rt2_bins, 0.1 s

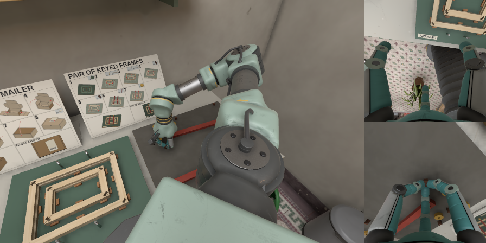R 310 -469 28, 0 0 -100, 83 -56 0, 3, tips 0 -9 146, 10 6 147, -6 4 146. L 444 85 279, 0 0 -100, 0 -100 0, 142, tips 0 82 147, 71 -41 147, -71 -41 147. Base. Head -65 44. Camera 59 -77 620, 30 -65 -70, -91 -42 0

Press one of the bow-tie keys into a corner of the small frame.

0 128 128 131 128 128 128 255 128 128 128 128 128 128 128 127 128 128 128 128 128 128 128 0 128 128 128 128 128 128 128 128 128 128 128 128 128 128
